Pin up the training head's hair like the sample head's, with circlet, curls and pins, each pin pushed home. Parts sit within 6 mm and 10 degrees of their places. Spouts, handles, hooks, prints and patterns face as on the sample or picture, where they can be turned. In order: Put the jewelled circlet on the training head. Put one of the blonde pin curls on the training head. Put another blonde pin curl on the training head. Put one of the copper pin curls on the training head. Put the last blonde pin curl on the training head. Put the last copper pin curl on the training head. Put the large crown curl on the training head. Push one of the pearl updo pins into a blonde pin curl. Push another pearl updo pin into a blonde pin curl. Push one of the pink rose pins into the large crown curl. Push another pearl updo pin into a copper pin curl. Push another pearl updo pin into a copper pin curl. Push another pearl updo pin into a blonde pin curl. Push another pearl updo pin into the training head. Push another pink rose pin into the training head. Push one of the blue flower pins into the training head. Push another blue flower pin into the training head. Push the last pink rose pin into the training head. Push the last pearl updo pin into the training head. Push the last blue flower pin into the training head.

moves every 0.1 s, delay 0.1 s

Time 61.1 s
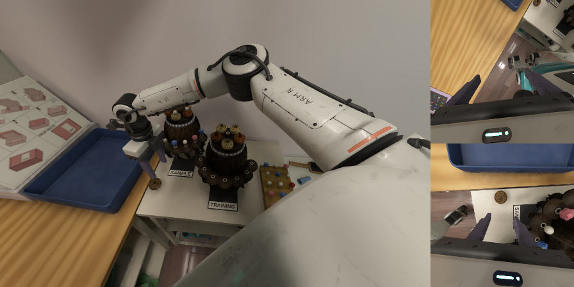C545 R444622334501600500530499595064e515530326 L416526216501600500584499554128e421483146 E466545

R478540502
R483535502501499501500
R490525503
R497516502
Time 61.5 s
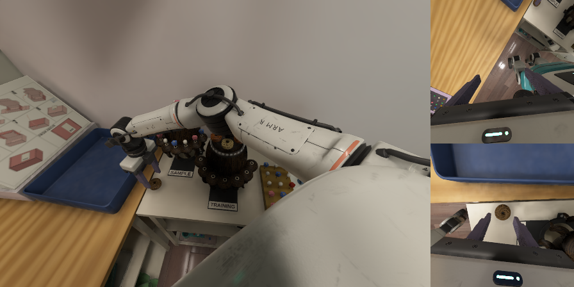C545 R434640334500600499528501596064e502546317 L416526216501600500584499554128e421483146 E466545

R500507502
hold
hold
hold
R501509500
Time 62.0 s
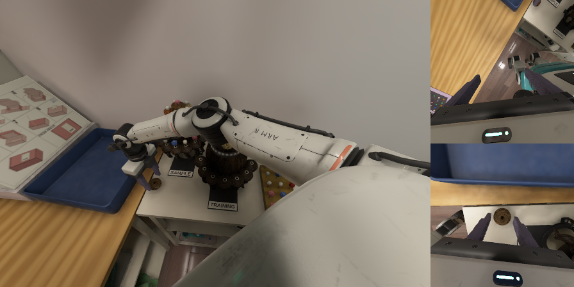C545 R433644335500600500528500596064e501549316 L416526216501600500584499554128e421483146 E466545

R502516500
R501515500
R501510501
R500506500
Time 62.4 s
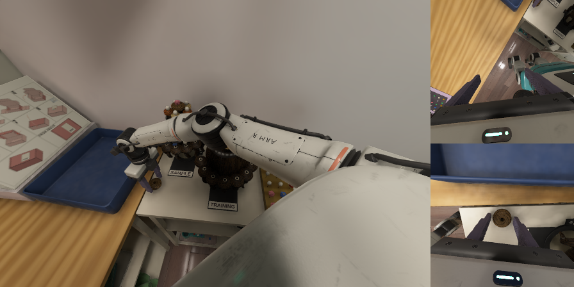C545 R434649335500600500528500596064e500553314 L416526216501600500584499554128e421483146 E466545

hold
R500500500
R500500500500500500481
hold
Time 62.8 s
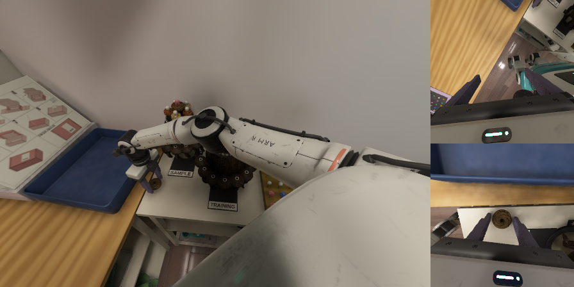C545 R434650335500600500528500596064e500554314 L416526216501600500584499554128e421483146 E466545

hold
hold
R500499499
R500493500500500500493
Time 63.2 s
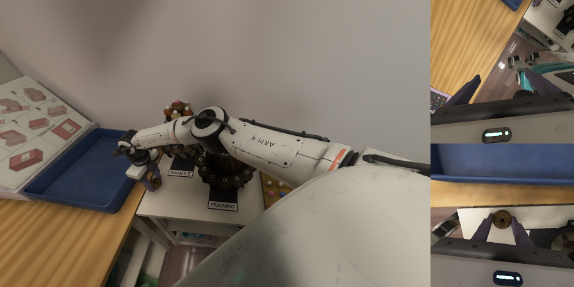C545 R434650335500600500528500596052e500554313 L416526216501600500584499554128e421483146 E466545

R501485501500500500504
R506477501
R511470500
R516464501
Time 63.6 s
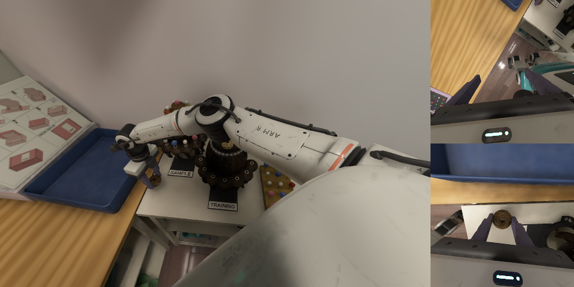C545 R436642335500600501528500596052e503549317 L416526216501600500584499554128e421483146 E466545

R519460501
R522457501
R525455501499501499500
R527455502e529465511
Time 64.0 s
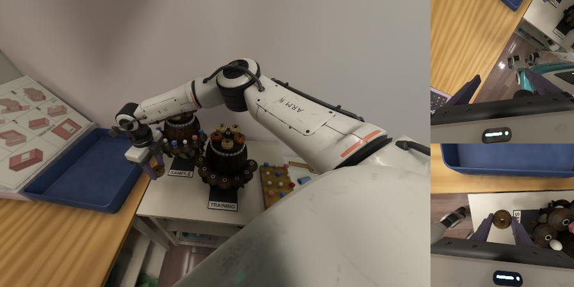C545 R444624335499600501528500596052e514534326 L416526216501600500584499554128e421484146 E466545

R529456503
R530457503
R531458503499501499500
R532460504
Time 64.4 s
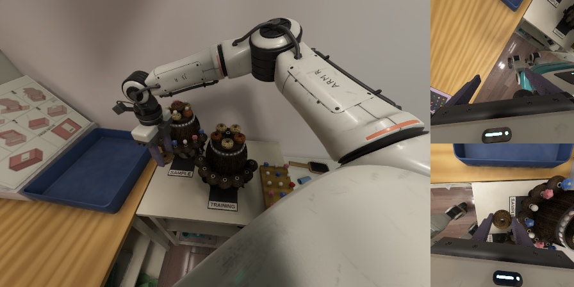C545 R457604336499600500529500596052e528519330 L416526216501600500584499554128e421483146 E466545

R534461504
R536463505
R538465506499501499500
R541469506
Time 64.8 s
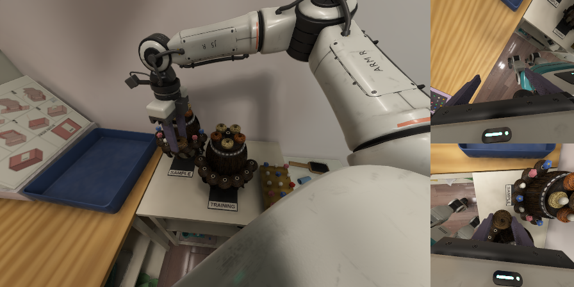C545 R473587338499600500530500595052e545510331 L416526216501600500584499554128e421483146 E466545

R543473507e542490495
R545479508e543493493
R546484508500501499500
R544491508
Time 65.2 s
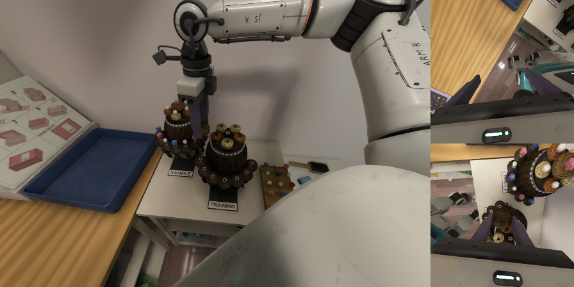C545 R492576341499600500531501595052e564506329 L416526216501600500584499554128e421483146 E466545

R541497508
R534502507
R527505506
R515509503
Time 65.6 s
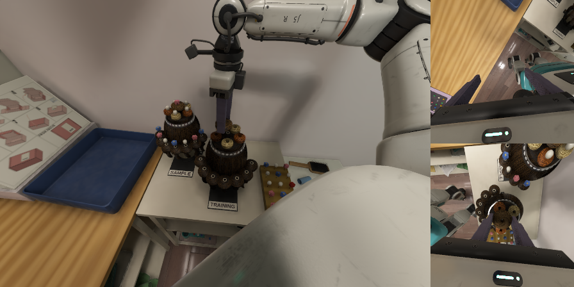C545 R509575344500600500532500595052e581510325 L416525216501600500584499554128e421483146 E466545

R504510501
R499507500
hold
R500500500
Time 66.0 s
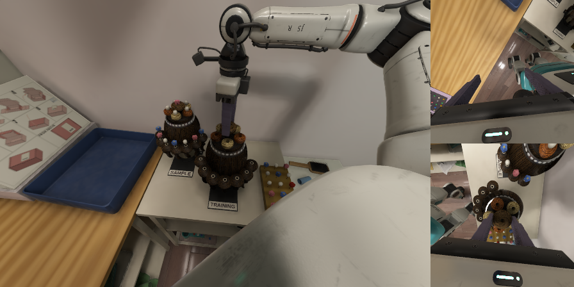C545 R512578344500600500532500595052e584513325 L416526216501600500584499554128e422483146 E466545

hold
R500500500
R500503500
R501506501
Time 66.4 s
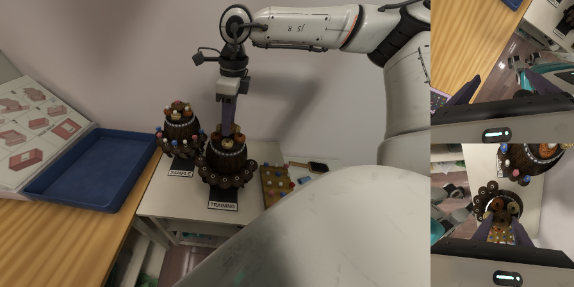C545 R512578344500600500532500595052e584513325 L416525216501600500584499554128e421483146 E466545

R501507501
R501506500501500500510
R500504500
hold
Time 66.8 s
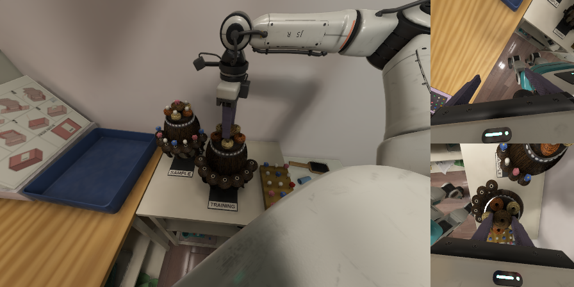C545 R512581345500600501532499595052e585514325 L416525216501600500584499554128e421483146 E466545

hold
hold
hold
R500499500
R500494500
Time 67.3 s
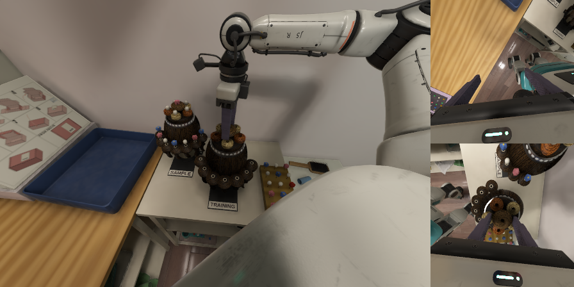C545 R512581345500600501532499595062e585514325 L416525216501600500584499554128e421483146 E466545

R500489500
R500485500e500492497
R500482500
R500479499
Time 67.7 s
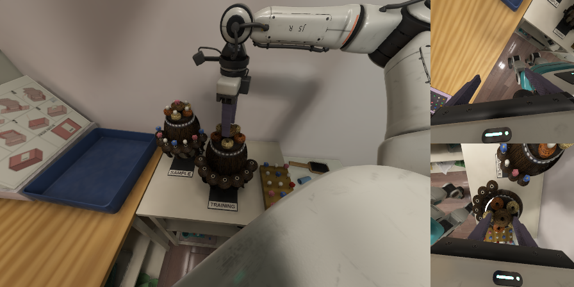C545 R512577345500600501531499595062e584512325 L416525216501600500584499554128e421483146 E466545

R500479500
R500487500
R500496500
hold
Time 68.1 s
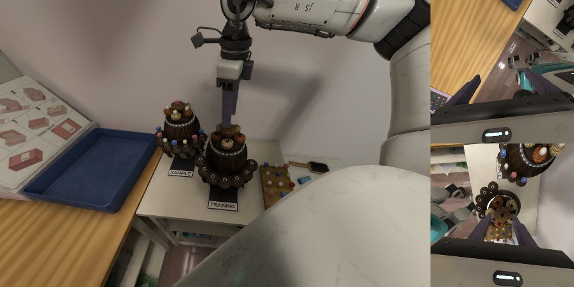C545 R512569344500600501532499595062e584509324 L416525216501600500584499554128e422483146 E466545

R500500500
B500500499
B499500492
B498500478
R501500500 B497500461
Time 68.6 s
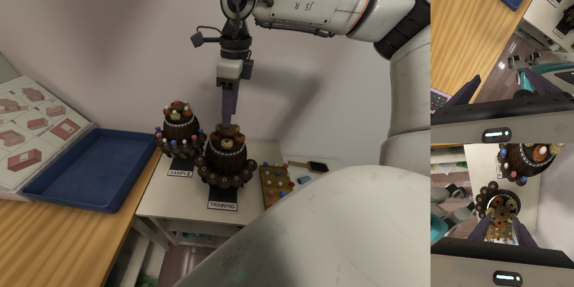C545 R512569344500600501532499595062e584509324 L416525216501600500584499554128e422483146 E466545

R502500500 L501500501 B496500448
B495500439
R501500500 B495500434
B495501433
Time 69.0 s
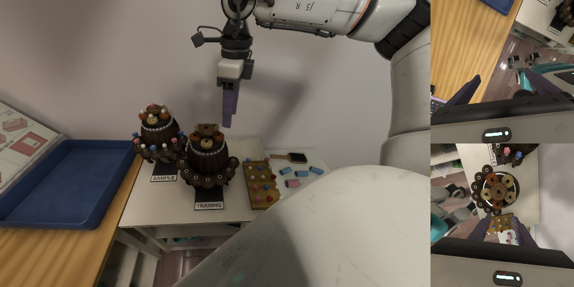C545 R512569344500600500532499595062e584509324 L416525217501600500584499554128e422483146 E466545

B496501436
B496500442
B497500453
B498500467
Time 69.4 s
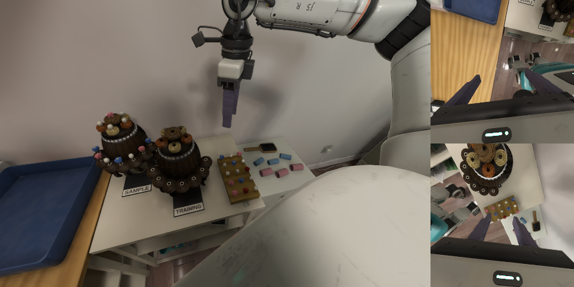C545 R512569344500600501532499595062e584509324 L416526217501600500584499554128e422483146 E466545

R499500500 B499500483
L499500499
R498500500
R499500500
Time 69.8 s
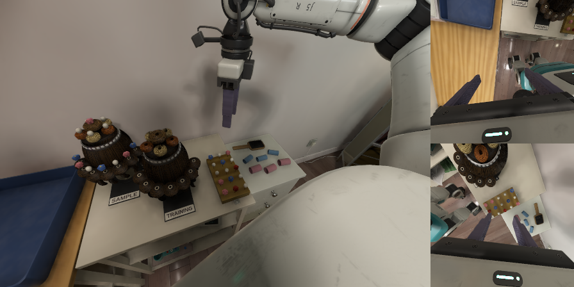C545 R512569344500600501532500595062e584509324 L416525217501600500584499554128e422483146 E466545

hold
hold
R498513499500502500468
R495528498500504500500
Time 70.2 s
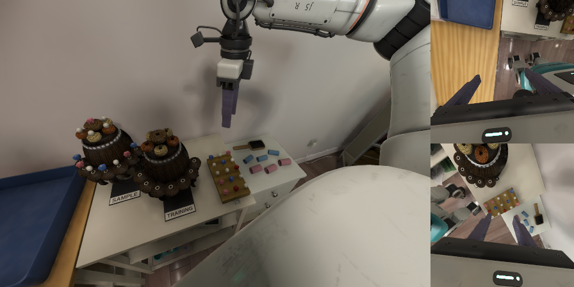C545 R512569344500600500532499595062e584509324 L416525216501600500584499554128e421483146 E466545

R494539497500505500500
R493544496500507500500
R493548496500508500500e493512507
R492550496500508501500e492511507
